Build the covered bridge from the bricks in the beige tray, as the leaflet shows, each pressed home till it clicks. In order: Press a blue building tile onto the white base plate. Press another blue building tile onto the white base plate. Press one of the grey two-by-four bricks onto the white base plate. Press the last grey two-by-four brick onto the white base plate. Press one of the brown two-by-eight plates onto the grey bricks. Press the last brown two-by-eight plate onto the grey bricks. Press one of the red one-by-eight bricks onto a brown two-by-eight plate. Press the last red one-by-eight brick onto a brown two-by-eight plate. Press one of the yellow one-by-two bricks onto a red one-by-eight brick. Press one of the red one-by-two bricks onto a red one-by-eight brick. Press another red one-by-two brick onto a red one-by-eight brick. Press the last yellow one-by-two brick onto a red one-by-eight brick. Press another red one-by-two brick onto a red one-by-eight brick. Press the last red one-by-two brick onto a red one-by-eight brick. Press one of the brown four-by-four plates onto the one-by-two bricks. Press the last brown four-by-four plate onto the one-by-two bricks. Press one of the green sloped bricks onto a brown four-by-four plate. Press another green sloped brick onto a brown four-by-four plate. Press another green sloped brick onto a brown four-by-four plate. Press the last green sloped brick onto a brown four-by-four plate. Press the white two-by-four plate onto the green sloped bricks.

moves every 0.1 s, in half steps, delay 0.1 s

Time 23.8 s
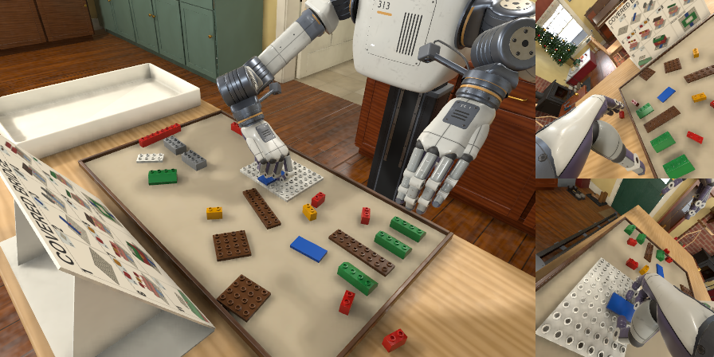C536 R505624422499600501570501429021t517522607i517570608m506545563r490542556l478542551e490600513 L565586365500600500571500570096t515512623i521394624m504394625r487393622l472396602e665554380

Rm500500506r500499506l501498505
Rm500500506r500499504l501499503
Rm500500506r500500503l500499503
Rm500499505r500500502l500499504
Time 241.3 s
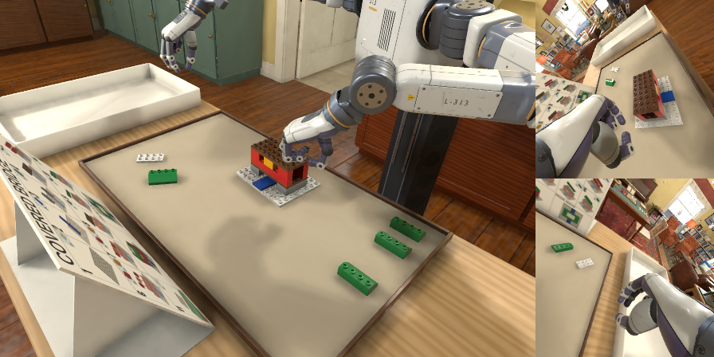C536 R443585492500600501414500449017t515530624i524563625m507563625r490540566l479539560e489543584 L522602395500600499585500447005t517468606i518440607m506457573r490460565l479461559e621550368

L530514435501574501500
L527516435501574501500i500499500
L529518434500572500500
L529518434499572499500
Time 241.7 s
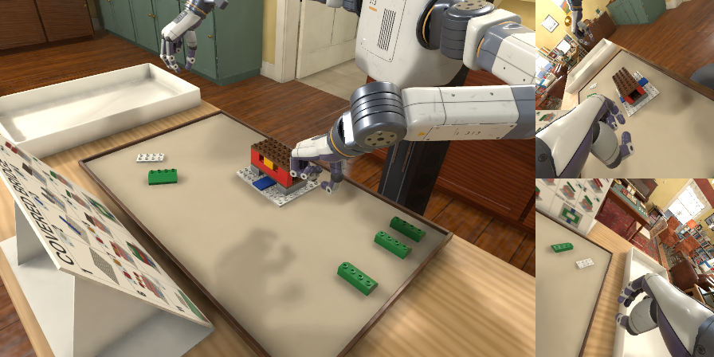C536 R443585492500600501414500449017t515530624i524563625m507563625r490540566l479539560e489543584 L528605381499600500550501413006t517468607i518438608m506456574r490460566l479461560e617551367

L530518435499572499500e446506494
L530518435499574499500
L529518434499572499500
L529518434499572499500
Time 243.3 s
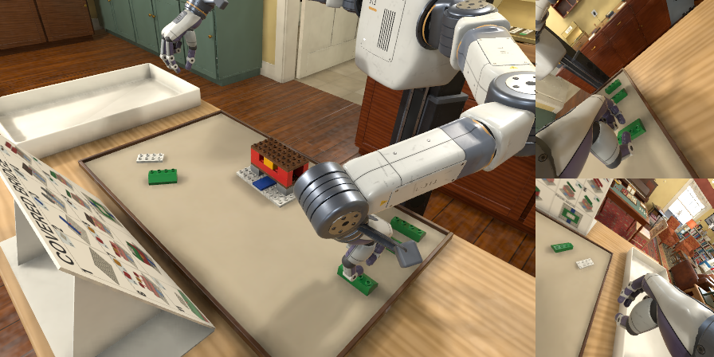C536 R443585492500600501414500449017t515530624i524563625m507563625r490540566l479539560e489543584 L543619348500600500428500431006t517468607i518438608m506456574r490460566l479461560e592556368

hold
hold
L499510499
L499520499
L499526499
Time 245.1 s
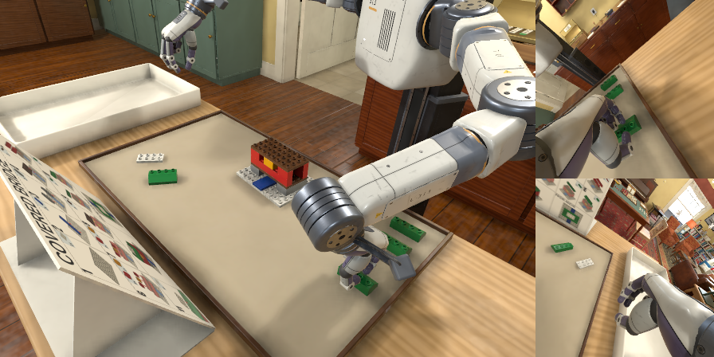C536 R443585492500600501414500449017t515530624i524563625m507563625r490540566l479539560e489543584 L543624348500600500428500431006t517468607i518438608m506456574r490460566l479461560e591558368

hold
Li501505500
Lt500499500i501505500
Lt500503500i501505500
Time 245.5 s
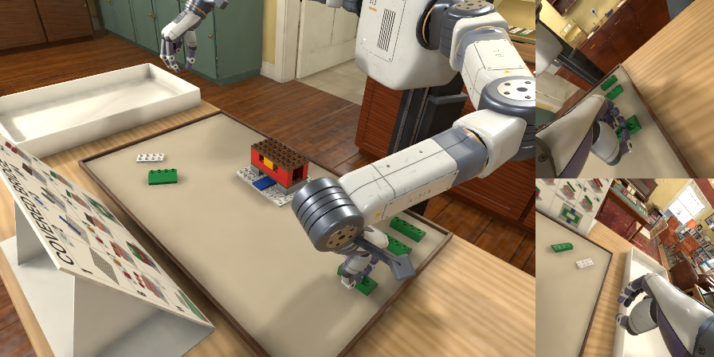C536 R443585492500600501414500449017t515530624i524563625m507563625r490540566l479539560e489543584 L543624348500600500428500431000t517464607i519444608m506456574r490460566l479461560e591558368

Lt500501499i500501499
Lt500497497i500502498m500500498r500500498l500500498
Lt501495497m500500497r500500497l501500497
Lt501495498i501504498m500500497
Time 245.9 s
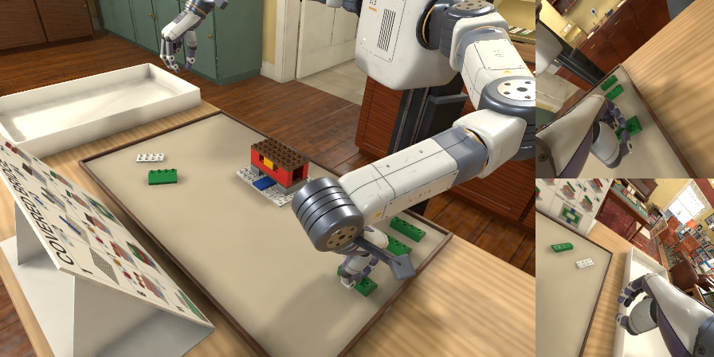C536 R443585492500600501414500449017t515530624i524563625m507563625r490540566l479539560e489543584 L543624348500600500428500431000t517465606i519445608m506456573r490460565l479461559e591558368

Lt501495498m500500497r500500497l501499497
Lm500500497r500500497
Lm500500497l500500498
Lm500500497r500500497l500500498
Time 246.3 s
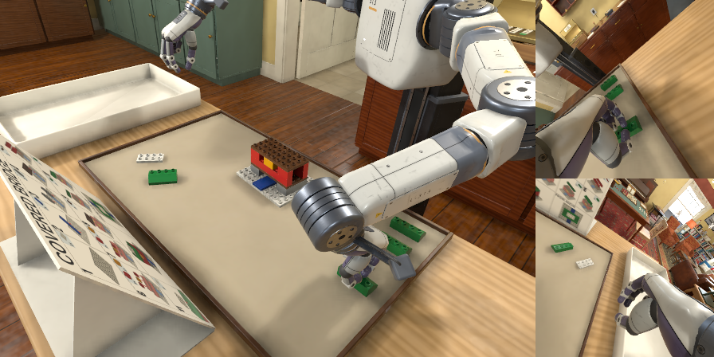C536 R443585492500600501414500449017t515530624i524563625m507563625r490540566l479539560e489543584 L543624348500600500428500431000t518465606i519445608m507456569r490460561l479460555e591558368

hold
L500498500m500500497r500499497l500499498
L500492500
L500484500m500500497r500499498l500499498
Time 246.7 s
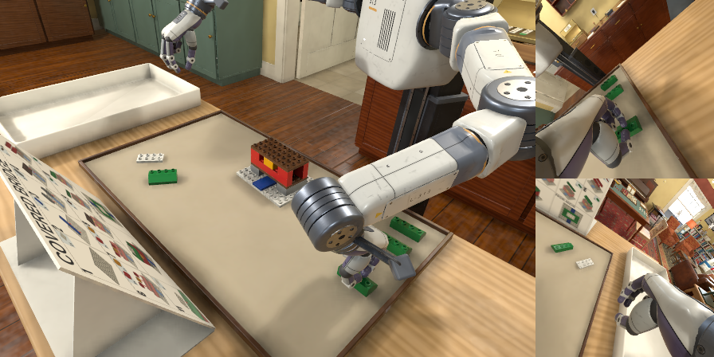C536 R443585492500600501414500449017t515530624i524563625m507563625r490540566l479539560e489543584 L543624348500600500428500431000t518465606i519445608m507456565r490459558l478460553e591558368

L500470500500496500500
L500460503501490499500
L495452510500474500500m500499499r500499499l500499499
L489452521500456500500
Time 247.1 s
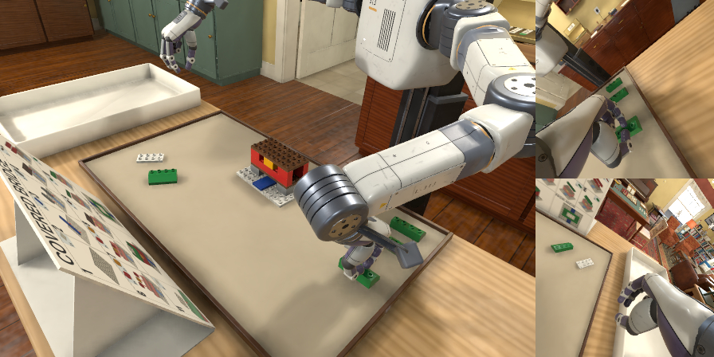C536 R443585492500600501414500449017t515530624i524563625m507563625r490540566l479539560e489543584 L542617349500600500433500426000t518465606i519445608m507456563r490459557l478459551e593556368

L481462539500440500500
L473472554500432500500r499498499e536488495
L467480562501430501500e541486495
L466480563501428501500
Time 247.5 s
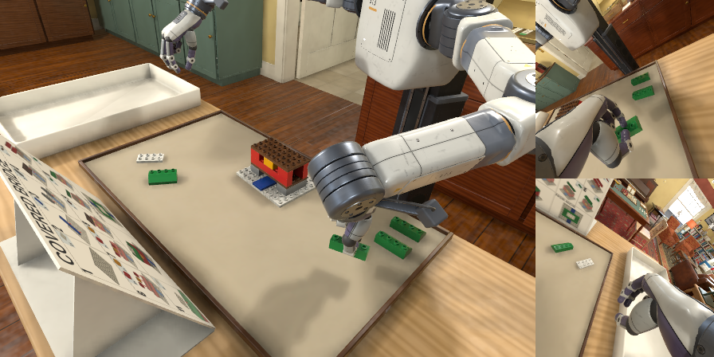C536 R443585492500600501414500449017t515530624i524563625m507563625r490540566l479539560e489544584 L537610358500600499470499404000t518465606i519445608m507455563r490457556l478458551e599554367

L467482565503428500500
L467484565501428501500
L467484565501428501500
L467484565501428501500
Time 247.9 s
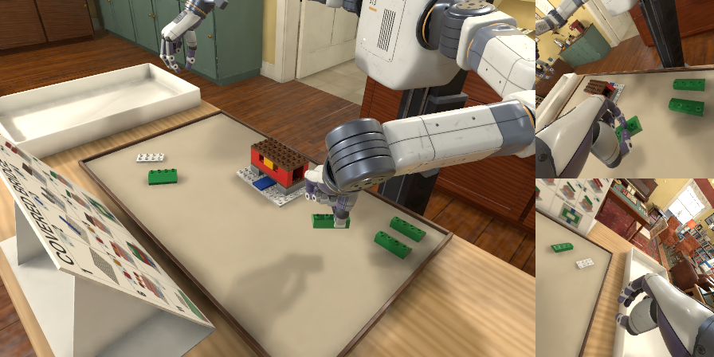C536 R443585492500600501414500449017t515530624i524563625m507563625r490540566l479539560e489543584 L531607371501600499519499402000t518465606i519445608m507455563r490457555l478458551e609552366

L467484565501428501500
L465484566501428501500
L465484566500428503500
L467484565500428503500
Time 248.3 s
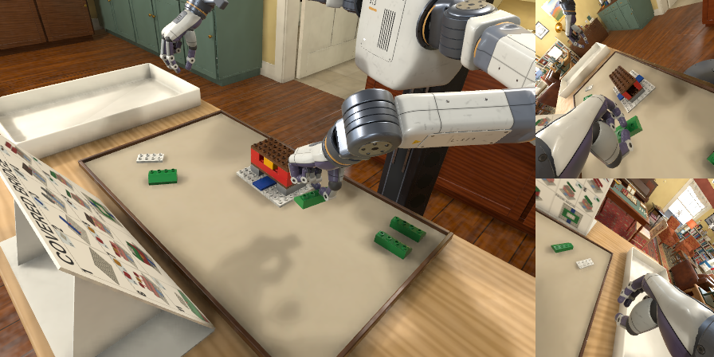C536 R443585492500600501414500449017t515530624i524563625m507563625r490540566l479539560e489543584 L524604383501600500562499422000t518465606i519445608m507455563r490457555l478458551e617551367

L467484565499428501500
L467486565500428500500
L465488566500430500500
L464492568501428501500
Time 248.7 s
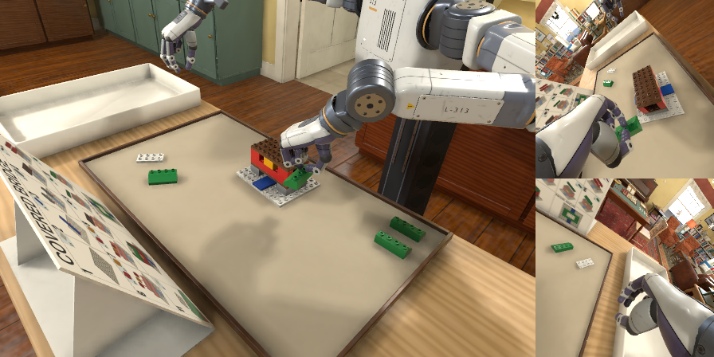C536 R443585492500600501414500449017t515530624i524563625m507563625r490540566l479539560e489543584 L518601396501600500591499460000t518465606i519445608m507455563r490457555l478458551e618550367

L464494568500428503500e452500495
L464494568500428503500e429500496
L464494568500428500500
L464496565501428501500
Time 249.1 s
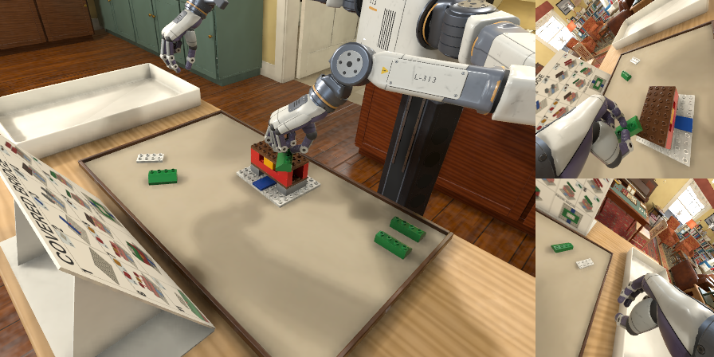C536 R443585492500600501414500449017t515530624i524563625m507563625r490540566l479539560e489543584 L511600409501600500600499506000t518465606i519445608m507455563r490457555l478458551e606551366

L464496565501426501500
L466496563499428501500
L467496562499434499500
L470500554499442499500e375504540
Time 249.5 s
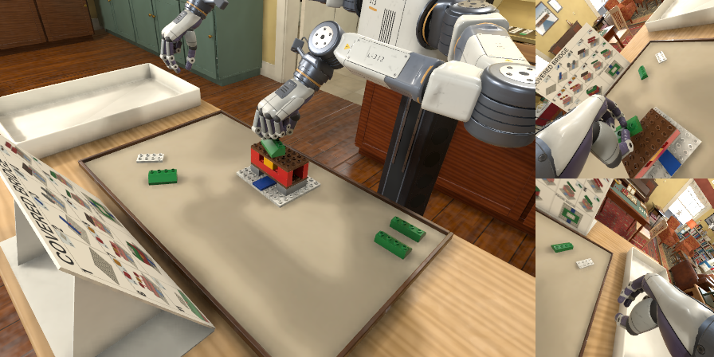C536 R443585492500600501414500449017t515530624i524563625m507563625r490540566l479539560e489543584 L504599422500600500586500551000t518465606i519445608m507455563r490457555l478458551e580554371

L478506541500458500500e410502535
L486514529500476500500e443508527
L494514514500490500500
L498512504
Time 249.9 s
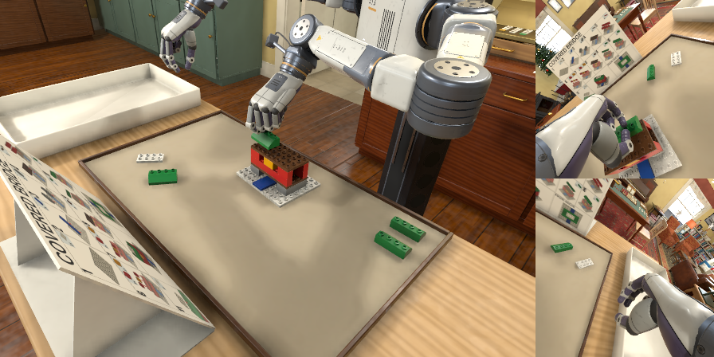C536 R443585492500600501414500449017t515530624i524563625m507563625r490540566l479539560e489543584 L501601428500600500574500568000t518465606i519445608m507455563r490457555l478458551e567555376

L500506500
hold
hold
hold
hold
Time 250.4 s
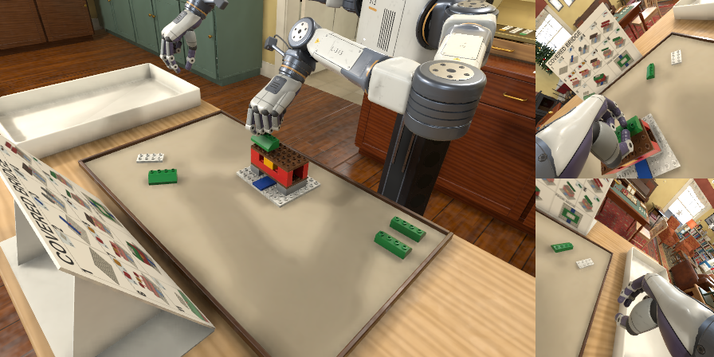C536 R443585492500600501414500449017t515530624i524563625m507563625r490540566l479539560e489543584 L501602428500600500574500568000t518465606i519445608m507455563r490457555l478458551e567555376

L500508500
L500516500499498501500
L500518500
L500514500t501496499i500505497
hold
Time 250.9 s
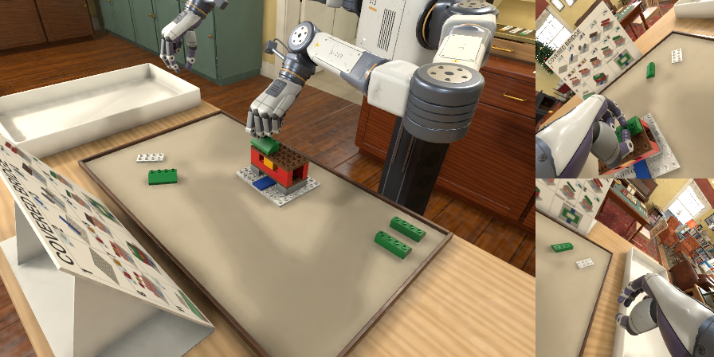C536 R443585492500600501414500449017t515530624i524563625m507563625r490540566l479539560e489543584 L501604428499600499573501568000t518465606i519445608m507455563r490457555l478458551e567557376

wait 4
Lt501498499i501502498
Lt500500499i500501500
Lt500502500i500498500
Lt500504500i499496500
L500502500
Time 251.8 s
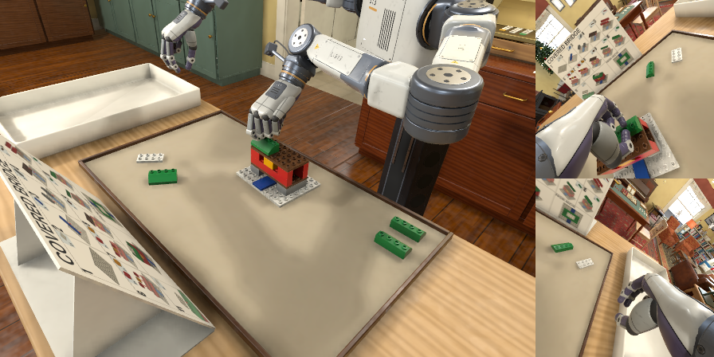C536 R443585492500600501414500449017t515530624i524563625m507563625r490540566l479539560e489543584 L501605428499600499573501568001t518466606i519444608m507455563r490457555l478458551e567557376

Lt500501500i499496500m500500501r500501501l500500501
Lm500501505r500501502
Li500498500l500501501
L500496500r500500502l500500501
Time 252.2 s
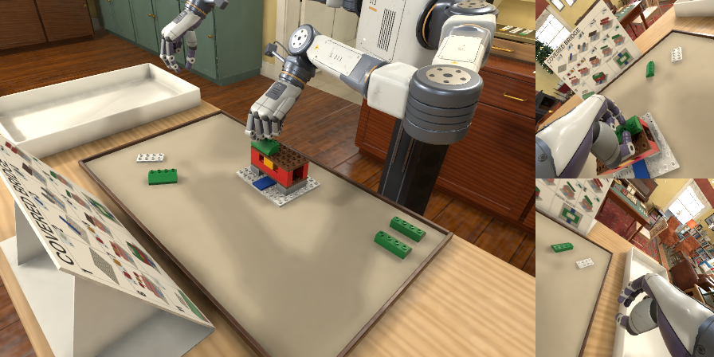C536 R443585492500600501414500449017t515530624i524563625m507563625r490540566l479539560e489543584 L501605428499600499573501568005t518468606i518440608m507456566r490458557l478458552e567557376

L500488500l500500501
L500486497509500489500m500500502r500500502l501500501
L500492492526504469500m500500504r500503504l501502504
L499498484541506455500m500500505r500503504l501501503
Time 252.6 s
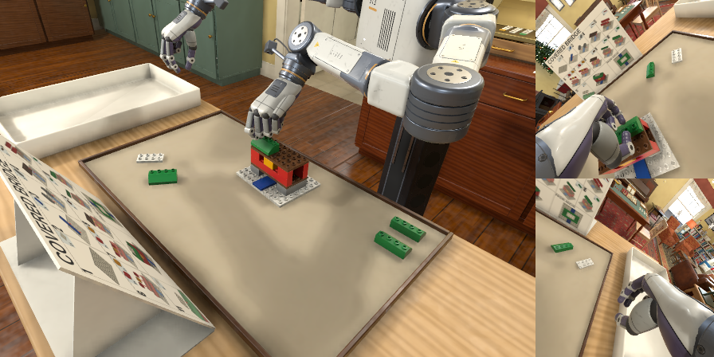C536 R443585492500600501414500449017t515530624i524563625m507563625r490540566l479539560e489543584 L501603428504600503573495568005t518468606i518439608m507456569r490458559l478459553e568556376

L498500483548506449500m500500504r500501503
L499504487540504458500r500500502l500500502
L499510496r500500502
L500520500505502493500m500500501r500500502
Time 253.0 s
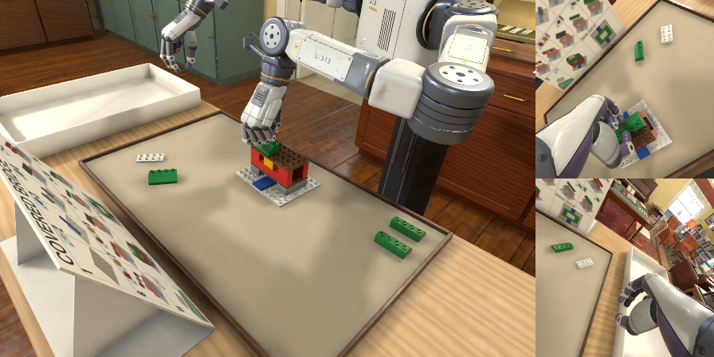C536 R443585492500600501414500449017t515530624i524563625m507563625r490540566l479539560e489543584 L502603426533590529568456559005t518468606i518439608m507456573r490460563l478460557e569557375

L500528500r500500502l500500502e499504501
L500534500500500500500r500500502
L501538499t499499500l501500501
L501542499i499498502l501501501
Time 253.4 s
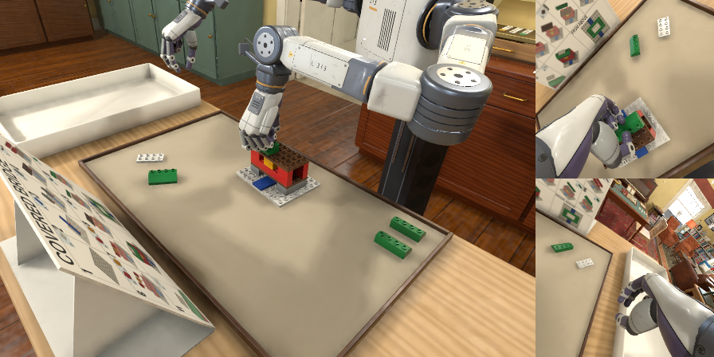C536 R443585492499600501414500449017t515530624i524563625m507563625r490540566l479539560e489543584 L502606427533589530568455558005t518468606i519440606m507456574r490460566l478460559e569557375

L501542499t500497500i500501501m500500499r500499499l501501500
L501542499t500496500i500502501m500500497r500500497l500500498
hold
L501542499m500500497r500500497l500500497
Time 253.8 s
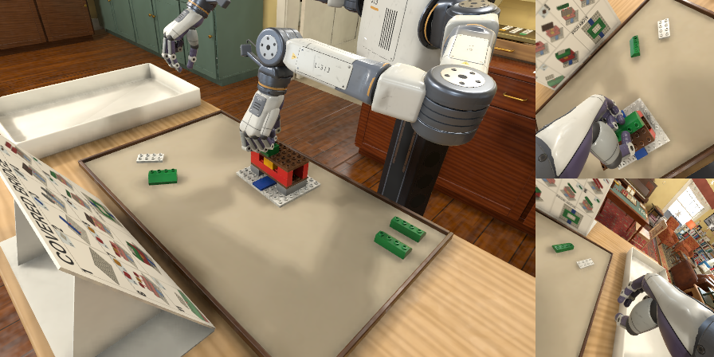C536 R444585492499600500414500449017t515530624i524563625m507563625r490540566l479539560e489544584 L502607427532590530569456558005t518468604i518440605m507456572r490460564l478460558e570557375

Lm500500497l501500498
Lr500499498
L501538499t500496500
L499522499t500497501i500501502m500500501r500499500
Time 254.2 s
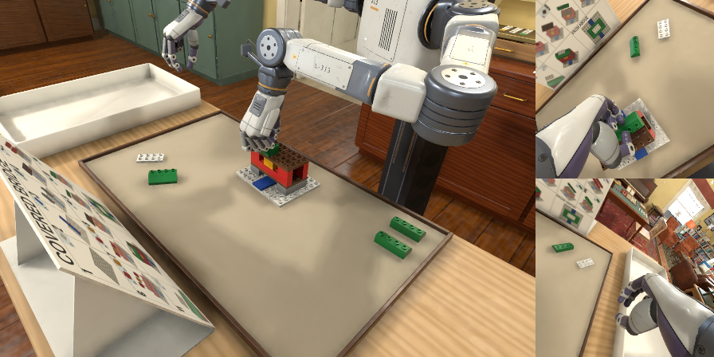C536 R444585492499600500414500449017t515530624i524563625m507563625r490540566l479539560e489544584 L502607427532590530569456557005t518468604i518440605m507456569r490460562l479460556e570558375

L499504499t500499501i500498502m500500502r500500502l500500502
L497494497t500501502i499497503m499499503r500499503l500500503
L499486499i499496502m500500502r500500503
L501474501494500505500m500500502r500500502l500500502
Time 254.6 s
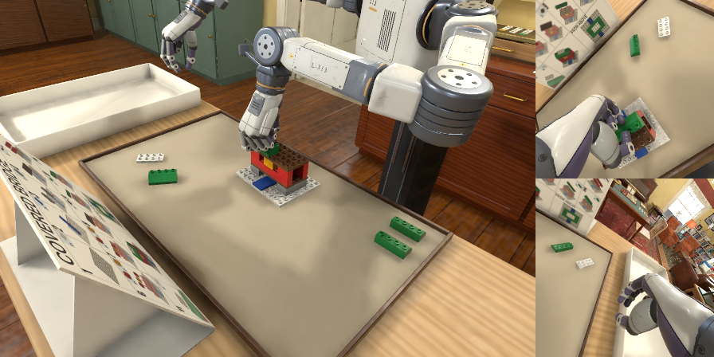C536 R443585492500600501414500449017t515530624i524563625m507563625r490540566l479539560e489544584 L502606426534589530568454558006t518469606i518438607m506456571r490459564l479460558e569557375

L503466503488500514500i500499500m500500502
L503466503482500519500r500501501l500501501
L503472503482500519500m500500502
L503482503488500514500
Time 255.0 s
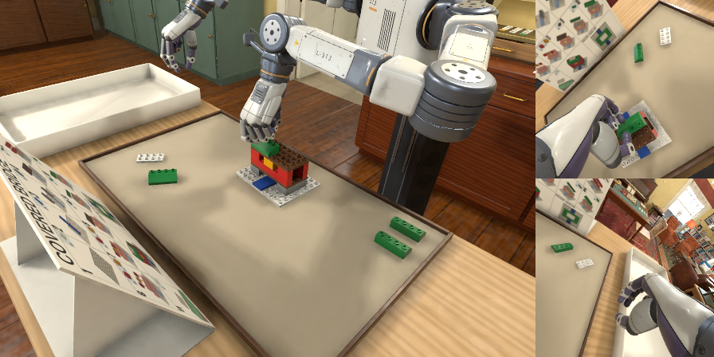C536 R443585492500600501414500449017t515530624i524563625m507563625r490540566l479539560e489543584 L502600426526594522571466561008t518469606i518436608m506456573r490460566l478461559e569554375

L501492501494500508500
hold
L500500500
hold
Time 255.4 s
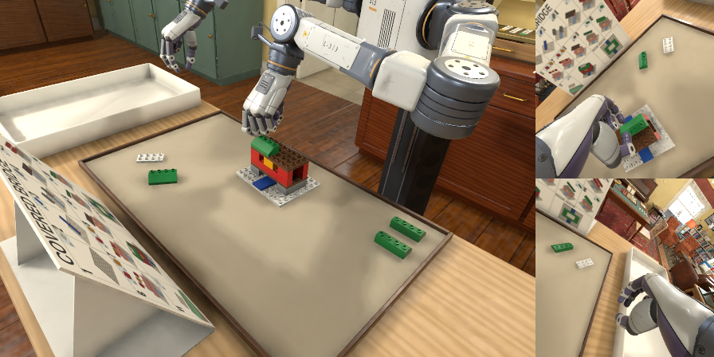C536 R443585492500600501414500449017t515530624i524563625m507563625r490540566l479539560e489543584 L502598426521596518573472562008t518469607i518436608m506456574r490460566l478461560e570554375

hold
R500500503
R500500506 L497500503 B500500502
R500500508500502500500 L494500505 B500500504
R498502513 L492500510500502500500 B500500506
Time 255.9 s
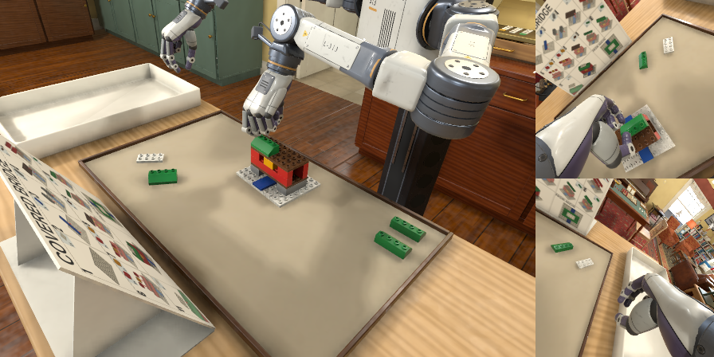C536 R443585492500600501414500448017t515530624i524563625m507563625r490540566l479539560e489544584 L502598426521596518573472563008t518469607i518436608m506456574r490460566l478461560e570554375

R498502518500504500500 L491500511500504500500 B500500507
R497500524500504500500 L489500515500504500500 B500500509
R497500527500506500500 L486500518500506500500 B500500512
R496500531500506500500 L483500520500506500500e478496512 B500500514
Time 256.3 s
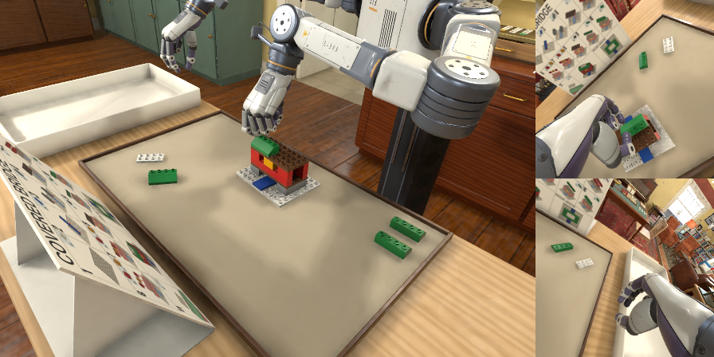C536 R443585492500600501414500449017t515530624i524563625m507563625r490540566l479539560e488544584 L502598427521596518573472563008t518469607i518436608m506456574r490460566l478461560e570554376

R497500535500506500500 L482502522500506500500e477496513 B500500515
R495500539500506500500 L480502526500506500500e472494514 B500500516
R496502544500508500500 L480502529500508500500 B500500517
R496500547500508500500 L476500530500508500500 B500500519
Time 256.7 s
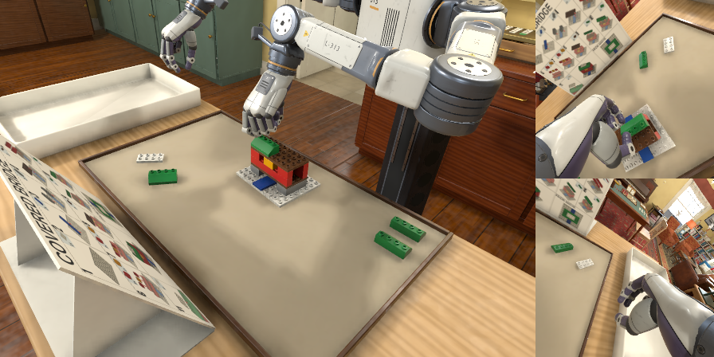C536 R443586492500600500414500449017t515530624i524563625m507563625r490540566l479539560e487544584 L502598426521596518573472563008t518469607i518436608m506456574r490460566l478461560e571553377

R495498548500508500500 L473498530500508500500 B500500521
R495500551500508500500 L473500533500510500500 B500500522
R494500554500510500500 L474500534500510500500 B500500523
R494500556500510500500 L473500535500510500500 B500500523
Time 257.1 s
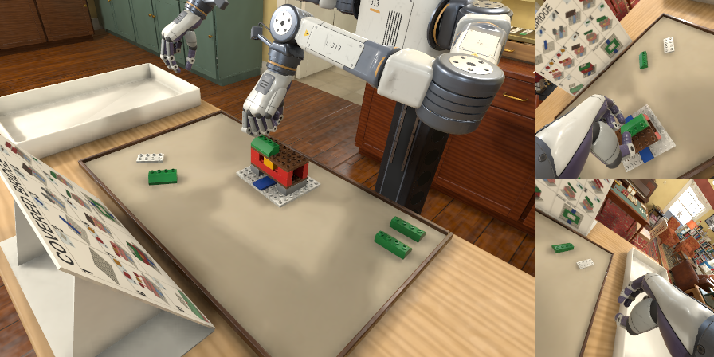C536 R443585491499600500414500448017t515530624i524563625m507563625r490540566l479539560e485545585 L502598426521596518573472563008t518469607i518436608m506456574r490460566l478461560e573553378

R494500556501510499500e519492542 L471500537500510500500 B500500524
R494500556501510499500 L470500538500510500500 B500500524
R494500559500510500500 L470500538500510500500 B500500525
R494502562500512500500 L471500540500510500500 B500500525
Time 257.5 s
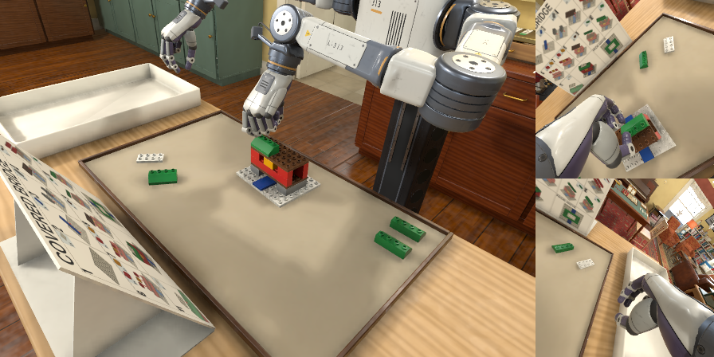C536 R443585491500600501415500448017t515530624i524563625m507563625r490540566l479539560e483544585 L502598426521596518573472563008t518469607i518436608m506456574r490460566l478461560e575553380

R494500559500512500500 L471500540500510500500 B500500525
R494500559500510500500 L470500538500510500500 B500500525
R496500558500510500500 L470502538500510500500 B500500525
R494500556500510500500 L471500537500510500500e466494522 B500500524
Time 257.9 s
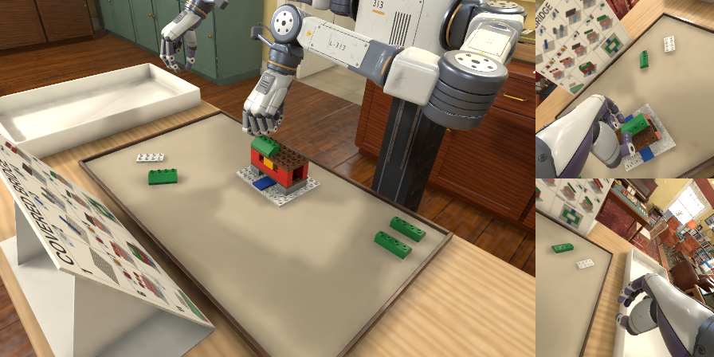C536 R443585491500600500414500448017t515530624i524563625m507563625r490540566l479539560e482545585 L502598426521596518572472563008t518469607i518436608m506456574r490460566l478461560e577554383

R494500556500510500500 L471500537500510500500e466492522 B500500524
R493500555500510500500 L471500534501510501500 B500500523
R496500552500508500500 L473500535501510501500 B500500522
R495500548500508500500 L474500531499508501500 B500500521
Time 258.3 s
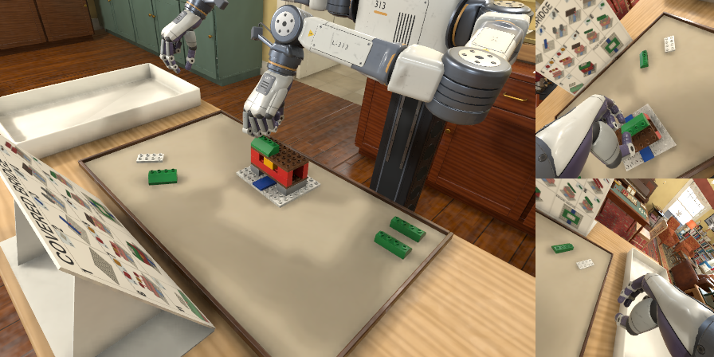C536 R443585491500600500415500448017t515530624i524563625m507563625r490540566l479539560e482546585 L502598426521596519573472563008t518469607i518436608m506456574r490460566l478461560e579553385

R495500545501508499500 L476500530499508501500 B500500520
R496500544501508499500 L477500529500508500500 B500500518
R496500541500508500500 L479500527500508500500 B500500517
R495500537500506500500 L482500525500506500500 B500500516
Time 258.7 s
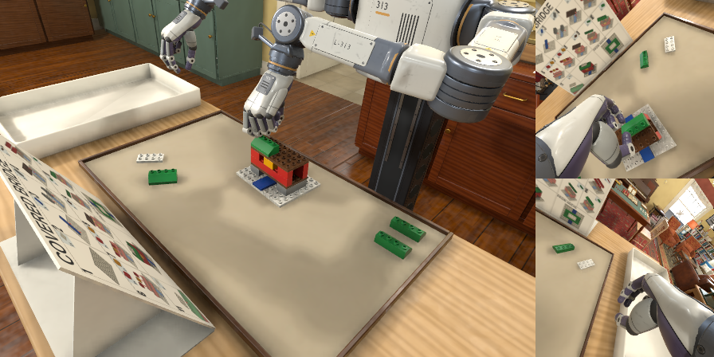C536 R443585491500600501415500448017t515530624i524563625m507563625r490540566l479539560e482546585 L502598426521596518573472563008t518469607i518436608m506456574r490460566l478461560e581553388

R495500534500506500500 L483500520500506500500 B500500514
R497500530500506500500 L485500516 B500500512
R496500525 L486500515500504500500 B500500510
R496500520500504500500 L489500512500504500500 B500500508
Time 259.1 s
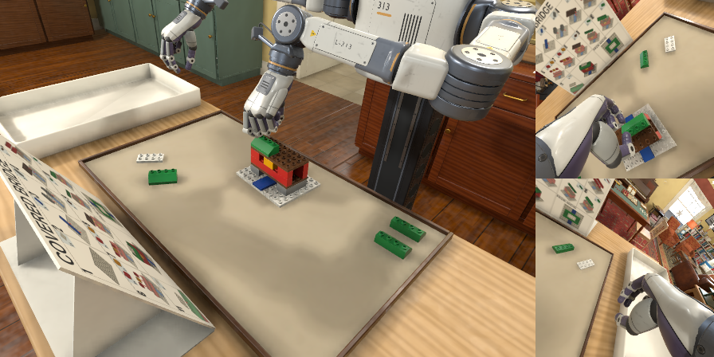C536 R443585491500600500415500448017t515530624i524563625m507563625r490540566l479539560e482546585 L503598426521596518572472563008t518469607i518436608m506456574r490460566l478461560e582553389

R498500515 L492500510 B500500506
R499500511 L494500508500502500500 B500500505
hold
hold
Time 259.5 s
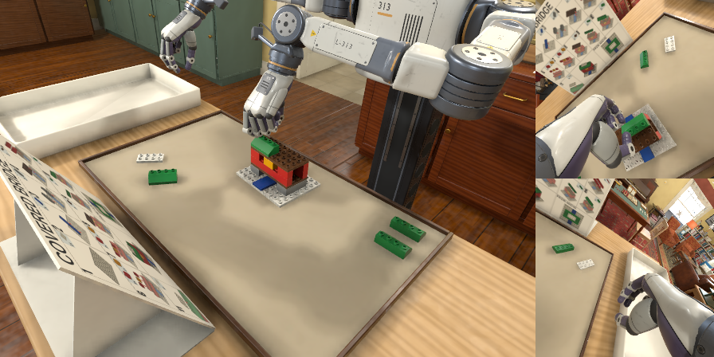C536 R443585491500600500415500448017t515530624i524563625m507563625r490540566l479539560e482547585 L502598426521596518572472563008t518469607i518436608m506456574r490460566l478461560e582553390

hold
Rt500499500i500502500 L500500500
Rt500491502i499512503m499495496
Rt499477502i498526502m498482478
Rt500465500i496534500m499479460
Rt501469498i493529496m500488458
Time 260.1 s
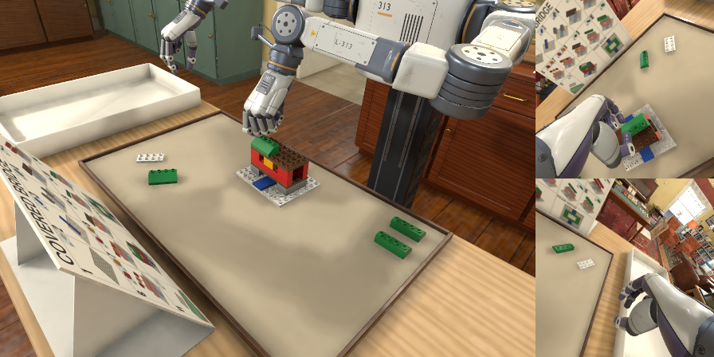C536 R443585491500600500415500448035t514516627i523581628m506550611r490540566l479539560e482547585 L502598426521596518572472563008t518469607i518436608m506456574r490460566l478461560e582553390

Rt501479496i494518496m501500475
Rt500490497i495507497m501501489
Rm500500496
hold
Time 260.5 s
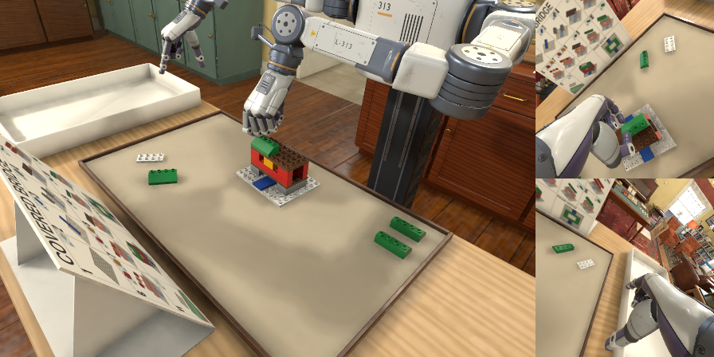C536 R443585491500600500415500448070t515489623i516605624m506544577r490540566l479539560e482547585 L502598426521596518572472563008t518469607i518436608m506456574r490460566l478461560e582553390

hold
R498506483500496500500t500515501i500483500 L513494488
R498516464500490500500t500518498i500482497 L527486473
R498526438500478500500t500516495i500484493 L545476454497500503500
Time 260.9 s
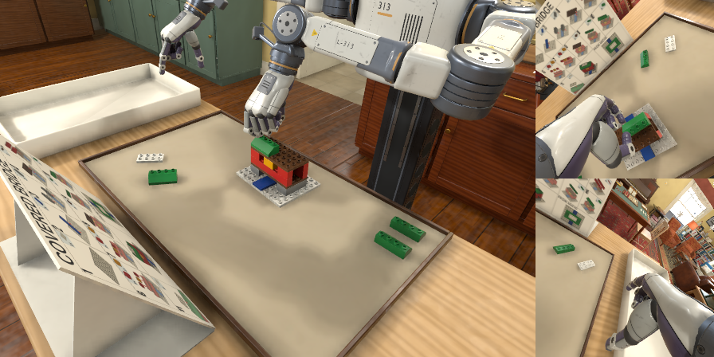C536 R443586488500600500416500446052t515500624i515590624m506543575r490540566l479539560e480547583 L505597424521596518572472563008t518469607i518436608m506456574r490460566l478461560e584553388

R497532422500466500500t500512489i501487484 L558470442497500506500
R496536409500456500500t501511486i501489487 L571468433495500507500
R495538405500452500500t501512488i501490491 L576472429495500507500e593484457
R495540402499452501500t501512493i501491498 L579478426493500507500
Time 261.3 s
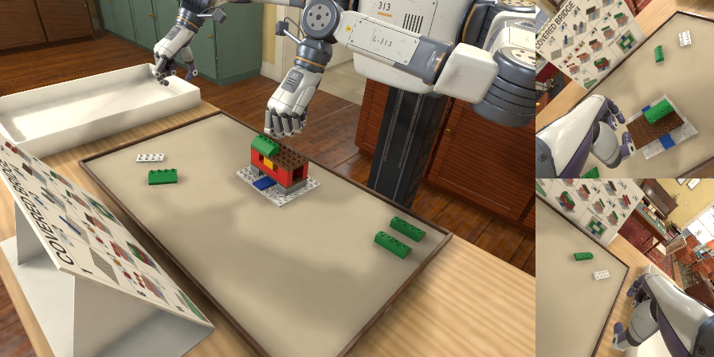C536 R442593471500600501434501425028t516516609i516575608m506543575r490540566l479539560e474548571 L517591411517597515573477564008t518469607i518436608m506456574r490460566l478461560e600551379

R494542401497452500500t501510497i501488500e473512422 L580482425493500507500
R494540401497452500500t501510499i501490500e475512412 L582486424493500507500
R494540401500452500500t501507500i501495500e479514408 L582490424495500507500
R495542399500450500500i501497500e484522401 L582494424495500507500
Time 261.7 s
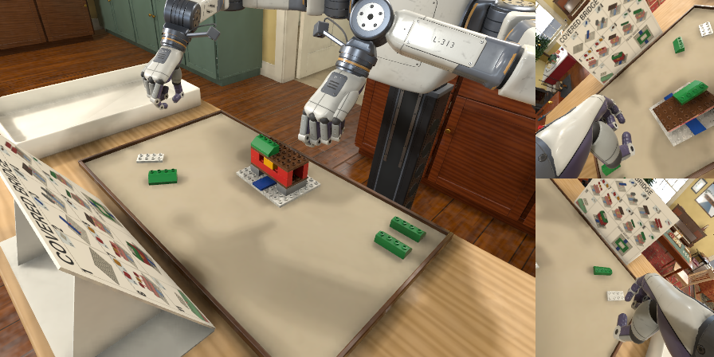C536 R441601452500600501462501408010t517528606i518564608m506543575r490540566l479539560e469551554 L533588396512599510574484565008t518469607i518436608m506456574r490460566l478461560e622549374

R495540399499450501500t500499500i500498499 L580494422493500507500
R494540401499450501500t500500498i501493497m500501498r500500498l500500498 L582494424493500507500
R494540403499452501500t500501500i500499500m500501500r500499500l501500500 L582494424493500507500
R495540411499456501500t501504499i501496499m500500499r500500499l500500499 L582494424494500508500
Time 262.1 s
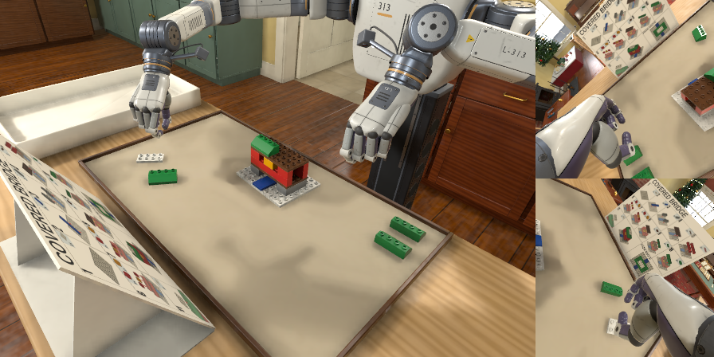C536 R439609432500600501494501400007t517530606i519560606m506544573r490540565l479539559e468557532 L549587381507600506575491565008t518469607i518436608m506456574r490460566l478461560e644550374

R495542423499460501500t500502501i499503501m500500501r500500501l500500501 L580494422494500508500
R497540452500470500500 L580494425494500508500
R498536477500480500500 L577494428493500507500
R497522494 L562494444494500505500
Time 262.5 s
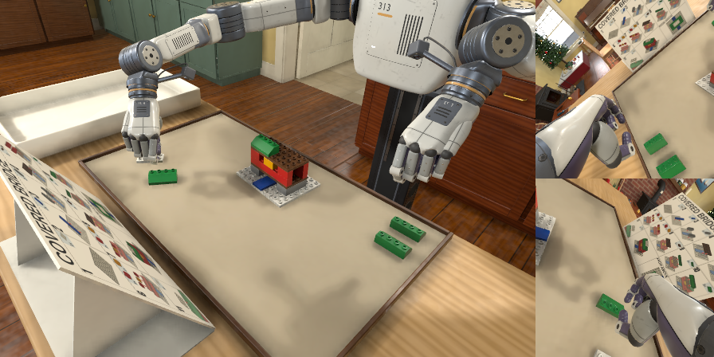C536 R439617421500600500516500401006t517532606i518562607m506544574r490540566l478539560e472563514 L565586365501600501575498566008t518469607i518436608m506456574r490460566l478461560e665551380

R500512500 L543496461
R499506501 L521498478
hold
hold
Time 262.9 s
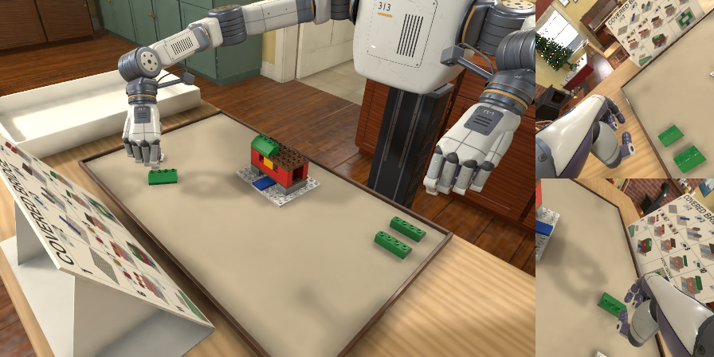C536 R439619421500600500517500402006t517532607i518563607m506544574r490540566l478539560e472564514 L570585360500600500575500566008t518469607i518436608m506456574r490460566l478461560e671550382

hold
hold
hold
R500510500
R501518499
